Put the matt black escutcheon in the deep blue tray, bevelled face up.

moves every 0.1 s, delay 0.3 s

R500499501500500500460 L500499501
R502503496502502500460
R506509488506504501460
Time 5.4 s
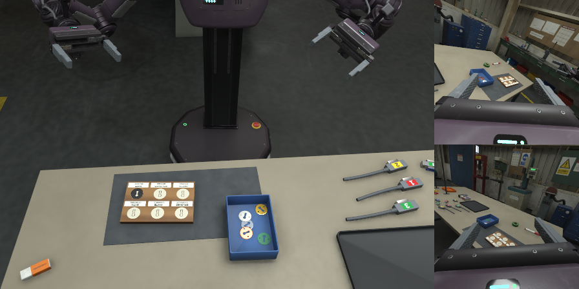C549 R432618419563507422427472438110e399657532 L572622427429507430432468566110e624646546

R510515481510506502500
R513520474512509502460
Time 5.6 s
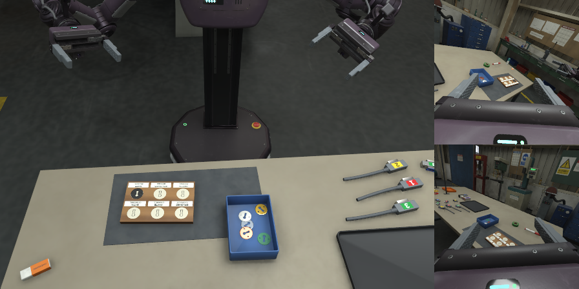C549 R432618419562507422426472438110e399657532 L572622427428507430432468566110e624646546

R514523471514510502460
R514524471515511502472
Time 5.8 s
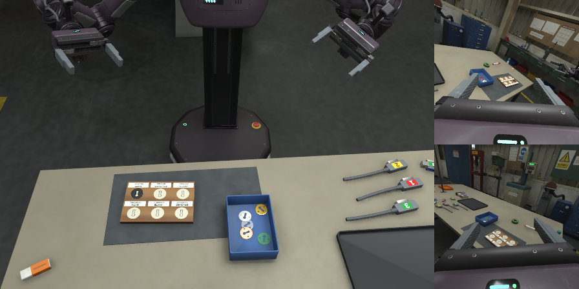C549 R434621415560513421424475439100e398656531 L572622427429507430432468566110e624646546

R513525471515511502500e490484469
R513526472514511502500e496486464
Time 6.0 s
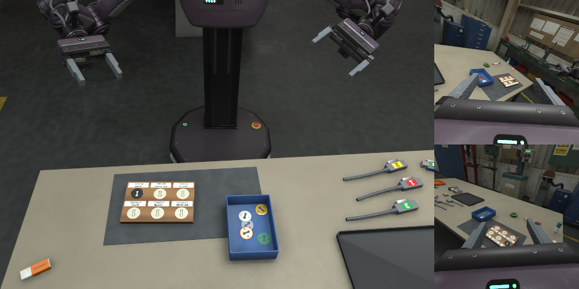C549 R437626409554521418421480442072e395654528 L572622427429507430432468566110e624646546

R513528473515511502500e501489461
R512529473515511502500e508493457
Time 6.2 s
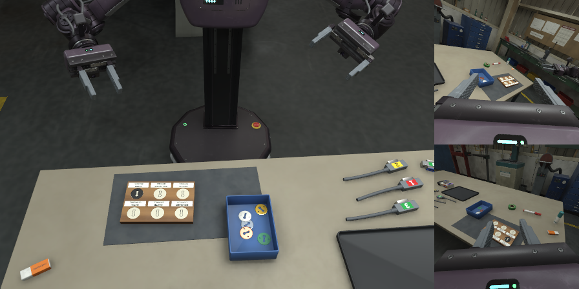C549 R440632402547532417416485447051e392650522 L572622427429507430432468566110e624646546

R511529474515510502500e515498455
R511530475515510502500
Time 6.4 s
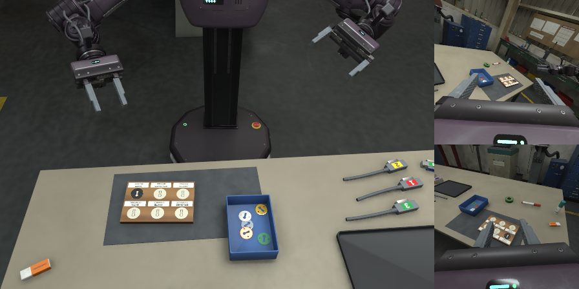C549 R443638396540541418413489452051e391647515 L572622427429507430432468566110e624646546

R512531477515511502500
R511532478514511502500
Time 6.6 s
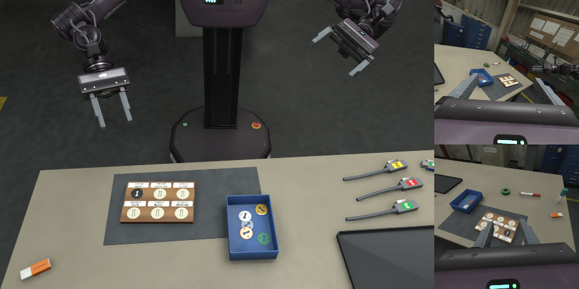C549 R445644389532551420409493459051e393645505 L572622427429507430432468566110e624646546

R509534480514510502500
R508536483515510502500
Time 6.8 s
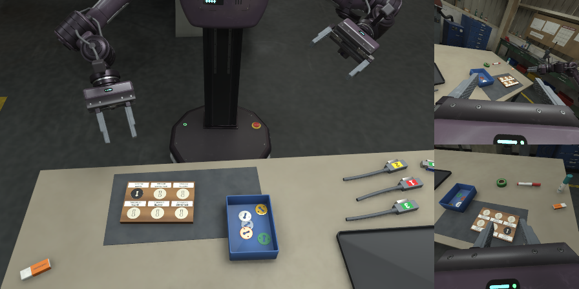C549 R448651384526561425406497465051e397645496 L572622427429507430432468566110e624646546

R507536487515510502500
R505536490514510502500
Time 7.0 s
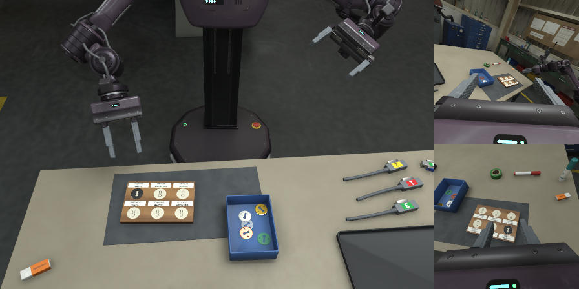C549 R450659379519569430404499473051e402645487 L572622427429507430432468566110e624646546

R502532494510508502500
R501525498505504501500
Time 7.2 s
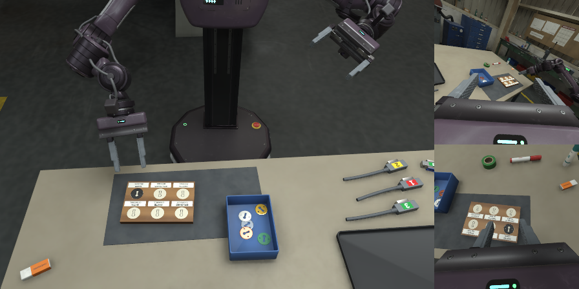C549 R452667375513577437402500480051e408644480 L572622427429507430432468566110e624646546

R500515500502501500500 L499499502
hold
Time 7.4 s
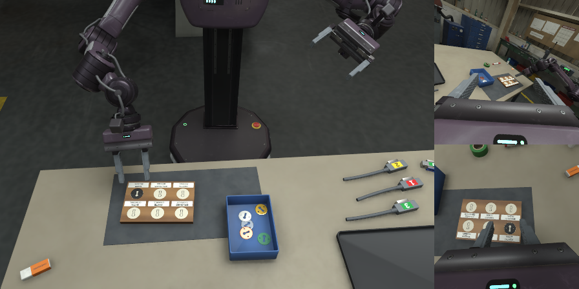C549 R453675372507583445401500487051e414643475 L572622427429507430432468566110e624646546

hold
R499499501
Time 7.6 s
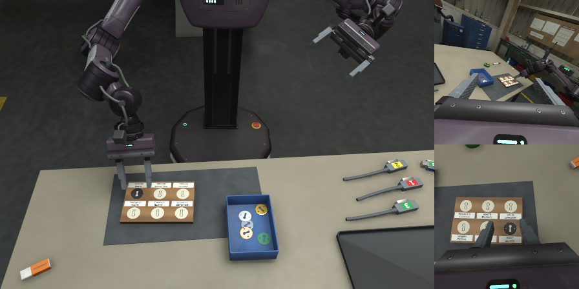C549 R453680372506585447401500489051e416643473 L572622427429507430432468566110e624646546

hold
hold
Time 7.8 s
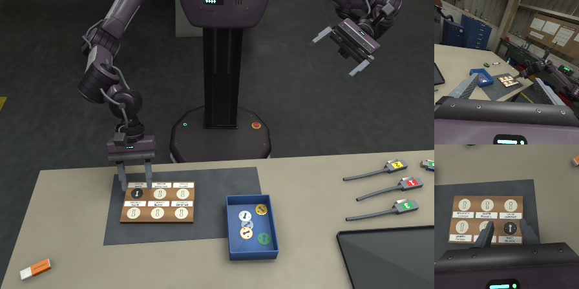C549 R453681372506585447401500489051e416644473 L572622427429507430432468566110e624646546

R499498502
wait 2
R499500501e504503500
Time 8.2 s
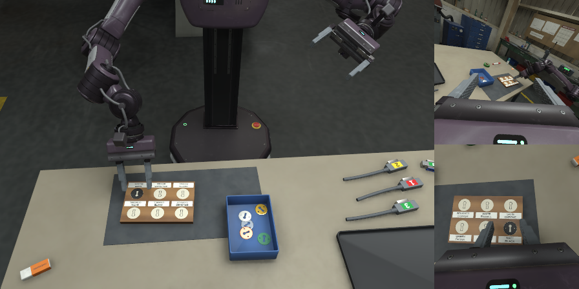C549 R453681372506585447401500489051e416644473 L572622427429507430432468566110e624646546

R499506501
R500512501
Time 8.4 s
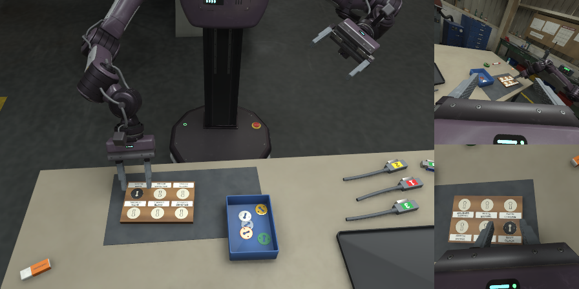C549 R453681372506585447401500489051e416644474 L572622427429507430432468566110e624646546

R499514501
R499513501
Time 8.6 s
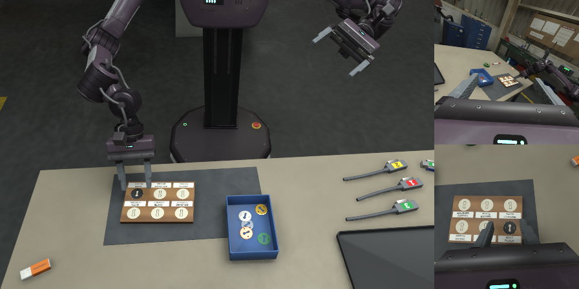C549 R453681372506585447401500489051e416644474 L572622427428507430432468566110e624646546

R499511501
R500508501
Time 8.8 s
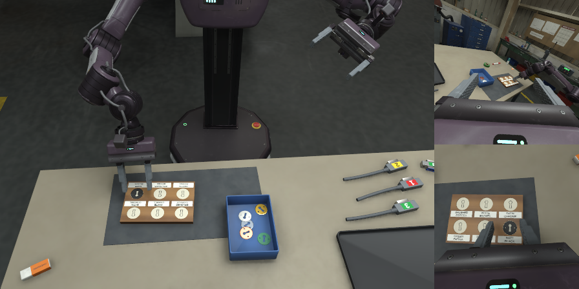C549 R453683372506585447401500489051e416645475 L572622427428507430432468566110e624646546

hold
R500504501
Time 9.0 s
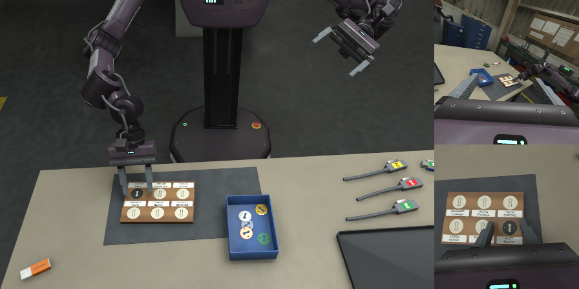C549 R453686372506585447401500489051e416646475 L572622427429507430432468566110e624646546

hold
hold
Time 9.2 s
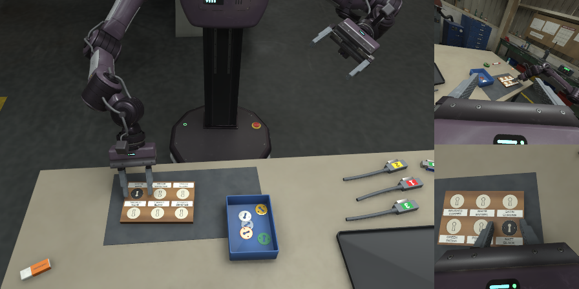C549 R453688372506585447401500489051e416646476 L572622427428507430432468566110e624646546

R500504501501500500460
R500504501501500500460
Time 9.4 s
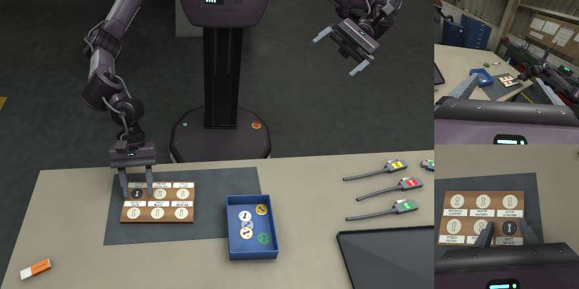C549 R453688372506584447401500489051e416646476 L572622427428507430432468566110e624646546

R500504501500500500460
hold
hold
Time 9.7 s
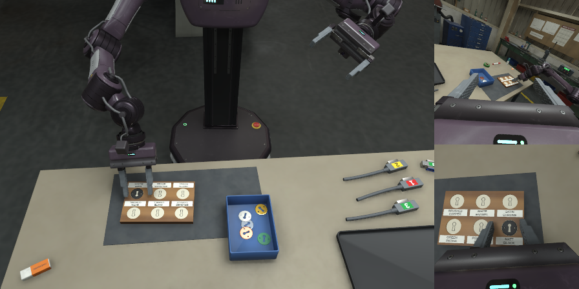C549 R453688372506585447401500489051e416646476 L572622427429507430432468566110e624646546

R500504501501500500460
R501504502501500500469
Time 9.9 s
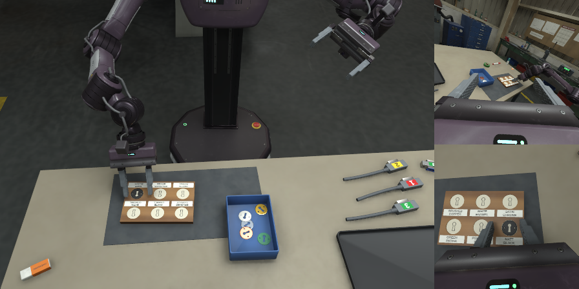C549 R453688372506584446401500489050e416646476 L572622427429507430432468566110e624646546

hold
R499503502
